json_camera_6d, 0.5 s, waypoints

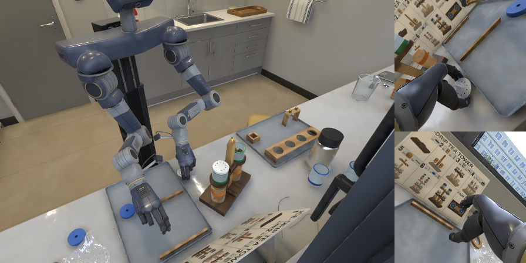R -121 296 711, 25 92 31, 51 15 -84, 72, tips 15 3 125, 24 90 125, 7 91 125, -10 40 66, -21 39 59. L -63 187 1001, 1 76 64, -31 -61 73, 52, tips 15 -12 125, 24 -79 125, 6 -79 125, -10 -40 62, -21 -39 56. Base. Camera 800, -1 -77 -64
{"right": {"position": [-0.121, 0.296, 0.711], "rotation": [0.821, -0.373, 0.432, 0.513, 0.150, -0.845], "gripper": 0.072, "thumb": [0.015, 0.003, 0.125], "index": [0.024, 0.090, 0.125], "middle": [0.007, 0.091, 0.125], "ring": [-0.010, 0.040, 0.066], "little": [-0.021, 0.039, 0.059]}, "left": {"position": [-0.063, 0.187, 1.001], "rotation": [-0.949, 0.213, -0.231, -0.314, -0.608, 0.729], "gripper": 0.052, "thumb": [0.015, -0.012, 0.125], "index": [0.024, -0.079, 0.125], "middle": [0.006, -0.079, 0.125], "ring": [-0.010, -0.040, 0.062], "little": [-0.021, -0.039, 0.056]}, "base": [0.000, 0.000, 0.000]}

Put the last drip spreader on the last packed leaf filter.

{"right": {"position": [-0.121, 0.296, 0.710], "rotation": [0.821, -0.373, 0.432, 0.513, 0.150, -0.845], "gripper": 0.073, "thumb": [0.015, 0.003, 0.125], "index": [0.024, 0.090, 0.125], "middle": [0.007, 0.091, 0.125], "ring": [-0.010, 0.040, 0.066], "little": [-0.021, 0.039, 0.059]}, "left": {"position": [-0.046, 0.160, 0.975], "rotation": [-0.940, 0.229, -0.251, -0.340, -0.603, 0.722], "gripper": 0.037, "thumb": [0.016, -0.030, 0.123], "index": [0.023, -0.069, 0.124], "middle": [0.006, -0.069, 0.123], "ring": [-0.010, -0.041, 0.057], "little": [-0.021, -0.040, 0.052]}, "base": [0.000, 0.000, 0.000]}
